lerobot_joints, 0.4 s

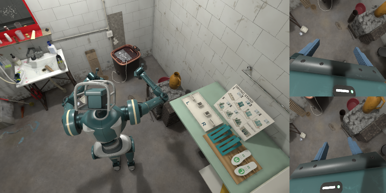R joints 46 54 -35 105 49 -92 44, 536 -349 1025, 46 -11 -88, -23 -97 0, 62. L joints 59 17 -52 97 46 -92 27, 543 21 1032, 42 -25 -87, -52 -85 0, 110. Torso joints 450. Base. Camera -544 -176 2292, 55 -11 -83, -19 -98 0
{"right_j1.pos": 46.5, "right_j2.pos": 54.3, "right_j3.pos": -35.3, "right_j4.pos": 105.1, "right_j5.pos": 49.3, "right_j6.pos": -91.6, "right_j7.pos": 44.3, "right_grip.pos": 56, "left_j1.pos": 59.4, "left_j2.pos": 17.3, "left_j3.pos": -52.4, "left_j4.pos": 97.1, "left_j5.pos": 45.8, "left_j6.pos": -91.7, "left_j7.pos": 27.4, "left_grip.pos": 100, "t1.pos": 449.8, "forward.pos": 0.0, "left.pos": 0.0, "turn_left.pos": 0.0}

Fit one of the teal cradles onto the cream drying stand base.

{"right_j1.pos": 46.4, "right_j2.pos": 54.5, "right_j3.pos": -35.2, "right_j4.pos": 105.2, "right_j5.pos": 49.4, "right_j6.pos": -91.6, "right_j7.pos": 44.3, "right_grip.pos": 56, "left_j1.pos": 59.5, "left_j2.pos": 17.3, "left_j3.pos": -52.4, "left_j4.pos": 97.3, "left_j5.pos": 45.8, "left_j6.pos": -91.8, "left_j7.pos": 27.5, "left_grip.pos": 100, "t1.pos": 449.8, "forward.pos": 14.1, "left.pos": -56.0, "turn_left.pos": -10.7}
